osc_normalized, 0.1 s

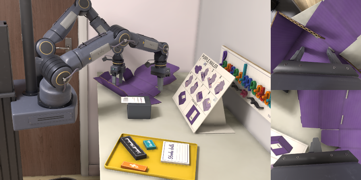R 650 -42 907, 2 -10 -99, -28 96 -10, 0. L 487 211 865, 0 0 -100, 70 72 0, 79. Base. Camera -141 -1544 1518, 37 86 -35, 93 -38 4

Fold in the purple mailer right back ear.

[0.000, 0.000, 0.000, 0.000, 0.000, 0.000, 1.00, 0.000, 0.000, 0.000, 0.000, 0.000, 0.000, -0.45, 0.000, 0.000, 0.000]
